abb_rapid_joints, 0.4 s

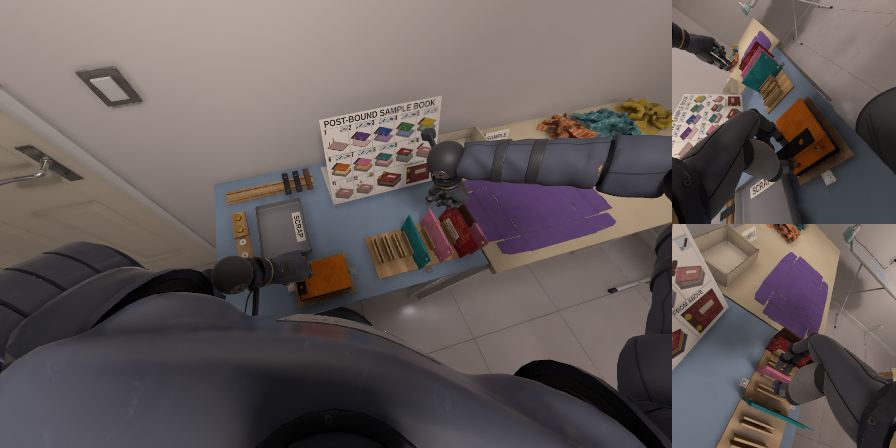R joints 91 30 -119 100 65 -81 142, 523 -182 181, -4 16 -99, 43 -89 -16, 16, tips 15 31 124, 24 62 125, 6 63 125, -10 40 66, -21 39 59. L joints -36 41 -20 140 23 -52 -26, 237 149 111, 16 8 -98, -46 89 0, 10, tips 15 -28 125, 15 -63 126, 7 -44 68, -10 -41 61, -21 -40 54. Torso joints 842. Base. Head 13 63. Camera 112 15 733, 44 11 -89, 23 -97 0
T_ROB_R: MoveAbsJ [91.3,30.3,-119.5,100.1,65.2,-81.3,142.3], vmax, fine, tool0;
T_ROB_R: g_MoveTo 16.3;
T_ROB_R: Set_thumb [15.2,31.3,124.3];
T_ROB_R: Set_index [23.7,62.5,125.5];
T_ROB_R: Set_middle [6.0,62.7,125.4];
T_ROB_R: Set_ring [-10.3,39.9,66.0];
T_ROB_R: Set_little [-21.3,38.7,59.4];
T_ROB_L: MoveAbsJ [-35.9,40.7,-20.1,139.9,22.9,-51.9,-26.0], vmax, fine, tool0;
T_ROB_L: g_MoveTo 10.4;
T_ROB_L: Set_thumb [15.4,-28.4,125.0];
T_ROB_L: Set_index [15.2,-63.3,125.7];
T_ROB_L: Set_middle [6.7,-44.2,67.9];
T_ROB_L: Set_ring [-10.2,-41.1,60.5];
T_ROB_L: Set_little [-21.4,-40.4,54.4];
Set_torso [842.2];
Set_base [0.0,0.0,0.0];
Set_head [13.4,63.0];

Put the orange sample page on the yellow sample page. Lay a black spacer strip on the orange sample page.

T_ROB_R: MoveAbsJ [85.4,19.8,-124.2,92.3,57.1,-93.6,143.8], vmax, fine, tool0;
T_ROB_R: g_MoveTo 16.9;
T_ROB_R: Set_thumb [15.4,31.7,124.3];
T_ROB_R: Set_index [24.2,62.8,125.5];
T_ROB_R: Set_middle [6.0,62.6,125.5];
T_ROB_R: Set_ring [-10.4,39.9,66.0];
T_ROB_R: Set_little [-20.7,38.8,58.7];
T_ROB_L: MoveAbsJ [-35.9,40.5,-20.4,139.3,22.7,-51.4,-26.2], vmax, fine, tool0;
T_ROB_L: g_MoveTo 0.0;
T_ROB_L: Set_thumb [15.9,-34.4,123.8];
T_ROB_L: Set_index [16.0,-57.2,124.1];
T_ROB_L: Set_middle [6.7,-44.2,68.0];
T_ROB_L: Set_ring [-10.3,-41.1,60.7];
T_ROB_L: Set_little [-21.0,-40.4,54.3];
Set_torso [845.4];
